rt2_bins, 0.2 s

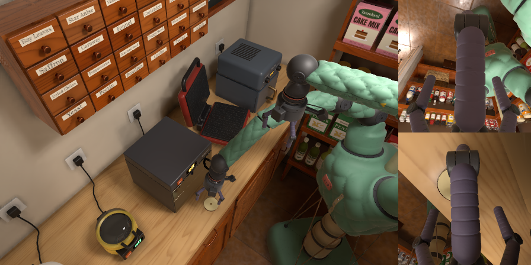R 719 -74 56, 19 4 -98, 70 -71 10, 102. L 495 -21 529, 0 0 -100, 0 -100 0, 102. Camera 825 517 1204, -8 -65 -76, -99 13 -1

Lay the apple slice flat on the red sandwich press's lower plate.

0 124 134 130 123 146 128 0 128 128 128 128 128 128 0
